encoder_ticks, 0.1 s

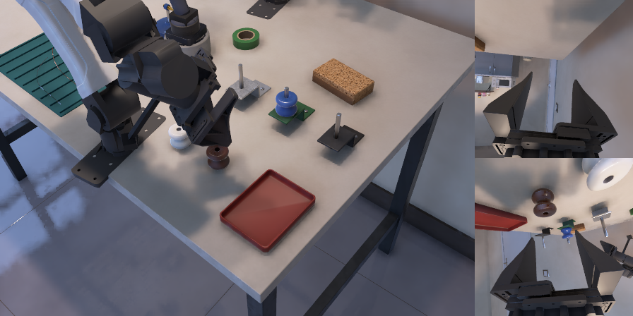R joints -11 -39 146 49 47 -56, 247 -243 81, 41 62 -67, -82 57 2, 75. L joints -3 -56 151 30 84 -11, 285 304 112, 81 -6 -58, 14 99 10, 75. Camera 614 -704 636, -40 55 -73, 84 53 -5
1927,1606,3709,2608,2580,1412,75,2013,1416,3768,2393,3008,1921,75

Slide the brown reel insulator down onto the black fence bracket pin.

1830,1640,3709,2672,2563,1284,75,2013,1416,3768,2393,3008,1921,75
